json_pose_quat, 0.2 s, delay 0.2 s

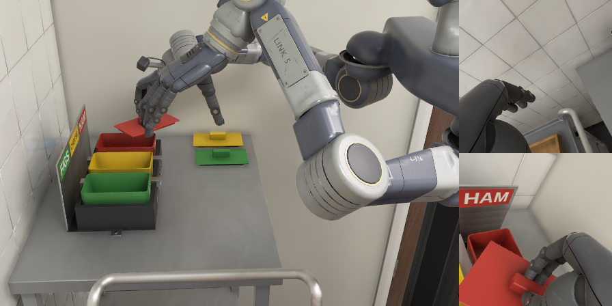R 578 -441 178, 13 8 -99, 52 -85 0, 11, tips 15 34 124, 23 60 125, 6 61 125, -10 42 56, -22 42 51. L 535 49 390, 0 0 -100, -100 0 0, 96, tips 15 12 123, 21 -106 124, 4 -106 125, -13 -107 122, -28 -104 102. Base. Camera 623 802 754, -19 -85 -49, -98 20 2
{"right": {"position": [0.578, -0.441, 0.178], "rotation": [0.023, -0.960, -0.269, -0.075], "gripper": 0.011, "thumb": [0.015, 0.034, 0.124], "index": [0.023, 0.060, 0.125], "middle": [0.006, 0.061, 0.125], "ring": [-0.010, 0.042, 0.056], "little": [-0.022, 0.042, 0.051]}, "left": {"position": [0.535, 0.049, 0.390], "rotation": [0.000, 0.707, -0.707, -0.002], "gripper": 0.096, "thumb": [0.015, 0.012, 0.123], "index": [0.021, -0.106, 0.124], "middle": [0.004, -0.106, 0.125], "ring": [-0.013, -0.107, 0.122], "little": [-0.028, -0.104, 0.102]}, "base": [0.000, 0.000, 0.000]}

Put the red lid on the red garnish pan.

{"right": {"position": [0.610, -0.451, 0.176], "rotation": [0.009, -0.990, -0.120, -0.075], "gripper": 0.000, "thumb": [0.018, 0.048, 0.119], "index": [0.022, 0.053, 0.123], "middle": [0.006, 0.054, 0.122]}, "left": {"position": [0.535, 0.049, 0.389], "rotation": [0.001, 0.707, -0.707, -0.001]}}
